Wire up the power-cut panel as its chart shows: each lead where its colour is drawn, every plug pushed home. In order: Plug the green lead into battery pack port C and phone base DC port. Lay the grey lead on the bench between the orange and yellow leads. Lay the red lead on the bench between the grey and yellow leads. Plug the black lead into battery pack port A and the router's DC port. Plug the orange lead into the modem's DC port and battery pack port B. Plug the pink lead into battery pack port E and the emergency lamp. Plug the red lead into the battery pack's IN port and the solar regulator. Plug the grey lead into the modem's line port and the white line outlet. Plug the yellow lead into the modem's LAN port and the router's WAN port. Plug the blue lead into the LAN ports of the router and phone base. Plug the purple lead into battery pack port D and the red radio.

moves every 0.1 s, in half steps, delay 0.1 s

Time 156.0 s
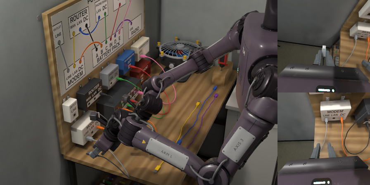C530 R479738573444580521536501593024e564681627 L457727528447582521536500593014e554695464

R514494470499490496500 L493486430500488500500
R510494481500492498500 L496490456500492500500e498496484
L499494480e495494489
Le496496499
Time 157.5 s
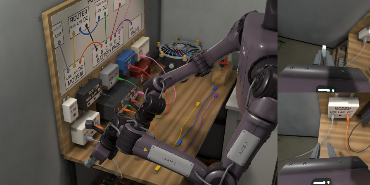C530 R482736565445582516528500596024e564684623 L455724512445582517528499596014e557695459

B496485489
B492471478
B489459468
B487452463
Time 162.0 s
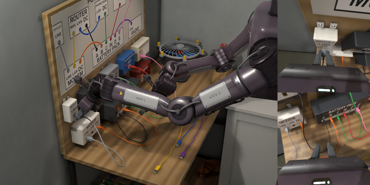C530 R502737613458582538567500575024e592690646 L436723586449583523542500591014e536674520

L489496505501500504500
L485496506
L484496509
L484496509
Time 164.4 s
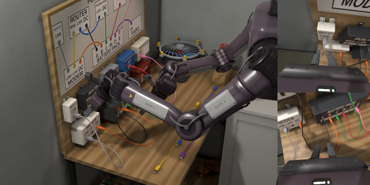C530 R502737614458582539567500574024e593690646 L446717581446581523540501592024e544685511

R554512551500514500500 L585514471502468501500
R560514555500514500500 L583516472501464502500
R562516557500516500500 L583516472502462499500
R560516555500516500500 L583516472502462501500
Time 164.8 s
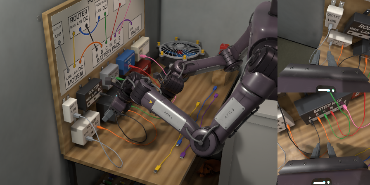C530 R514740624462582543574500567024e604692653 L466718574441580511518499598024e555693501

R559514554500516500500 L583516470502464501500
R562514555500516500500 L583516470502464501500
R562514555502516499500 L583516470502462499500
R562516555502516499500 L583514470502462499500
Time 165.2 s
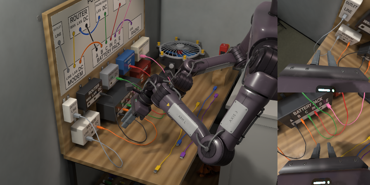C530 R527743637467582547582500557024e616692660 L485722567440580496489497599024e559693490

R560516555500516500500e544486523 L583514472502464501500
R562514555500516500500 L583516472502464501500
R559514552500516500500 L579518471502462499500e503498495
R558514550500516500500 L571524473500462500500e506504505
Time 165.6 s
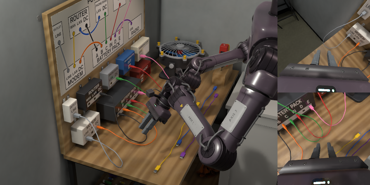C530 R539746648472582550588500548024e628688666 L501725562442579483466495594024e558690484

R550512544500512500500 L557538481499464498500
R542514538502510499500 L540552488499464496500
R537512533502510499500 L525566493498464494500
R536512529500510500500 L515572496500464494500
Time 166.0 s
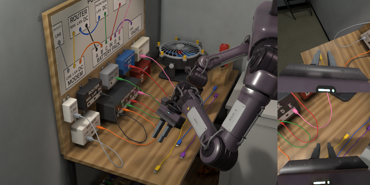C530 R550749658478582553592500539024e636682671 L515732557449580468441495581024e560692486

R533512528500508500500 L515574496500464494500
R535512527500508500500 L515572496498464494500
R541512534500510500500 L510564499499470496500
R549516540500512500500 L504552501501476498500
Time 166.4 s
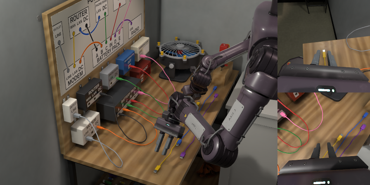C530 R559753666482582555595500531024e640677675 L518750556466582453419499558024e562696495

R558520548500516500500 L497534503501486498500
R561522551500516500500 L488518503501494498500
R549518540500512500500 L488506503
R533510526502508499500 L492502502
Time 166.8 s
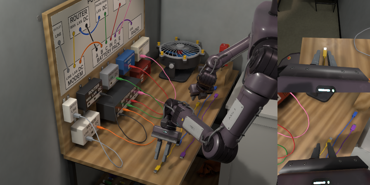C530 R569757675487582556598500522024e646669679 L518758557473582450412501548024e564698501

R516504512
R507500502500502500500 L499500498
R501498498
hold
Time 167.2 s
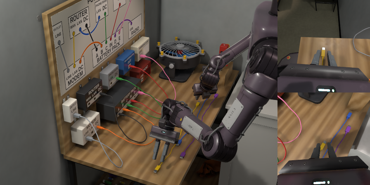C530 R575759680490582557598500517024e647666680 L517759558474582450412501547024e564698502

hold
R499498498500504500500
R499498498500510500500e514534475
R499498498500520500500e520556455
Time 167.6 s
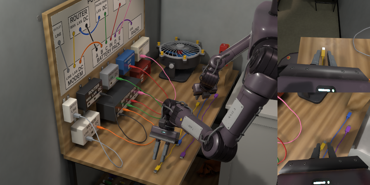C530 R574759680491582557599500516024e648668679 L517759558474582450412501548024e564698502

R500498500502530499500
R499498498502534499500
R499498498500534500500
R498498499500536500500
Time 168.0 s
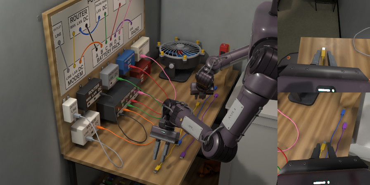C530 R574759680503582557600500496024e651681668 L517759558474582450412501548024e564698502

R498498499502536499500
R497498497502534499500
R497498497500530500500
R498496499501522502500
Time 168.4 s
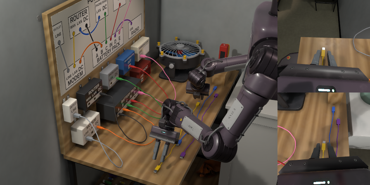C530 R573759680518582554595499469024e648692655 L517759558474582450412501548024e563698502

R501498498502516499500
hold
hold
hold
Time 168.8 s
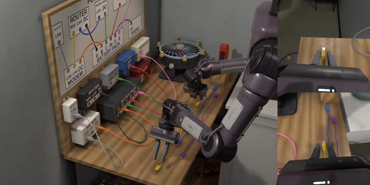C530 R573759680525582552590499457024e645695651 L517759558474582450412501548024e563698502

R498518499501500502500 L500520494499500502500
R496538499499498502500 L500542492
R498538501 L500542494
R500528500501500502500 L501530498
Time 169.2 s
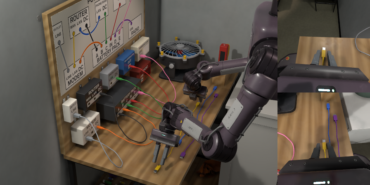C530 R573764680524582552591500458024e644694653 L516764557473582449412500548024e563698503

R501518498 L502520499
R501512498 L501512498
L501506498
hold
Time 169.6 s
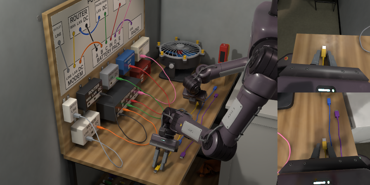C530 R572769681524582552591501458024e642693656 L516769557473582449412500548024e564698504

R501498498500500500476 L501500498501500502476
hold
hold
hold
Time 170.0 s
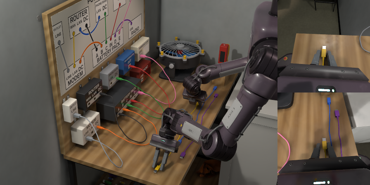C530 R572769681524582552591500458024e642693656 L516769557472581449412499548024e564698504

hold
hold
hold
hold
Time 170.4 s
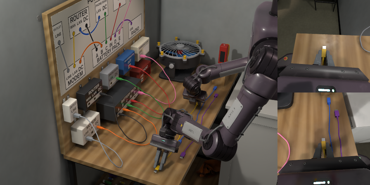C530 R572769681524582552591500458014e642693656 L517769557472581449412500548014e564698504

hold
R501490498 L499492498
R501478498500498500500 L500478500500502500500
R498458494500494500500 L503460503500508500500
R494442487500488500500 L505444509500514500500
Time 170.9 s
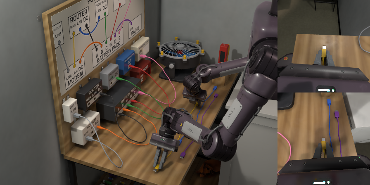C530 R572767681524582552591500458014e643694655 L516767557472581449412500548014e564698503

R490432480500478500500 L507432517500522500500
R486430475502470499500e516500491 L509428522500528500500
R477432471502466499500 L503434524500532500500
R467438466500464500500 L493442525500534500500
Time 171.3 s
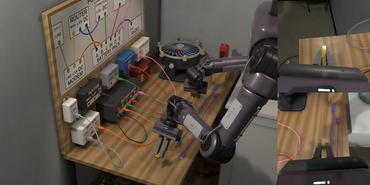C530 R570753677515582555596501473014e648694653 L518753561464582455421499562014e561696499

R452448458500464500500 L481456520500534500500
R438458453500464500500 L470468517500534500500
R431464449500464500500 L462476513500534500500
R429466448500464500500 L460478512500534500500
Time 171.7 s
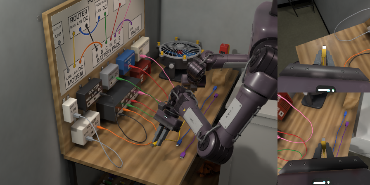C530 R560742668499582557600501501014e645695652 L514743566454582466440500580014e558694497

R428466446500464500500e445514489 L460478512500534500500
R430466445500464500500e444514485 L460478512500534500500
R430466445500464500500e442510488 L460480512500534500500
R428466446501464502500e442508488 L460480514502532501500
